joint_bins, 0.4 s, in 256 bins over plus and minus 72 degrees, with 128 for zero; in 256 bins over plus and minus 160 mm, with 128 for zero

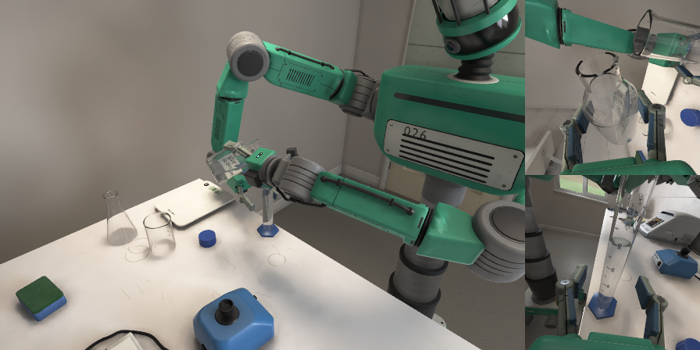R joints 120 24 -27 108 63 -92 3, 378 -350 100, 9 97 -23, 100 -9 0, 75. L joints 77 -12 100 67 -60 -20 -117, 462 -360 259, -4 -99 -14, -33 14 -93, 66. Torso joints 384. Base. Camera 905 194 611, -60 -63 -49, -71 70 -2

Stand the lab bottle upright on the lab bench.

143 119 113 128 123 137 117 164 134 133 121 126 137 121 152 123 127 128 128 128
